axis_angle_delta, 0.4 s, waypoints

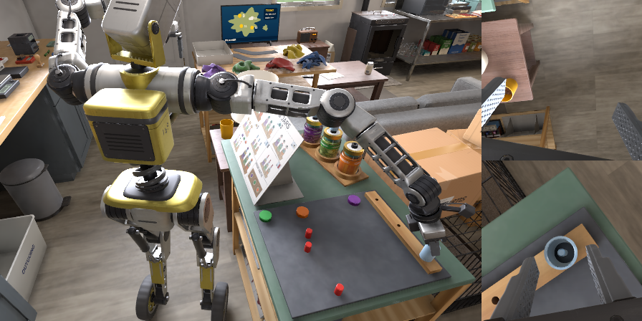R -132 -822 871, -3 -45 -89, -100 5 0, 50. L 478 86 1156, 0 0 -100, 0 100 0, 110. Base. Camera -659 -343 1530, 78 8 -62, 11 -99 1

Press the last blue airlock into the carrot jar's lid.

right position: 0.0 -1.1 -2.2; rotation: -0.73 -0.27 -0.62 0.1
base: 0.0 0.0 0.0
